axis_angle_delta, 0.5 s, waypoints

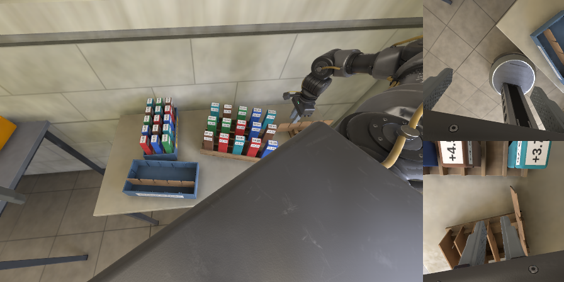R 309 -668 1004, 0 1 -100, 86 -51 -1, 22. L 430 330 1237, 0 0 -100, 0 -100 0, 110. Base. Head -35 57. Camera 107 -40 1619, 44 -31 -84, -57 -82 0

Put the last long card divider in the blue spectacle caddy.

right position: -2.6 -14.0 -4.8; rotation: -0.48 0.16 0.86 1.0
left position: 0.0 0.0 0.0
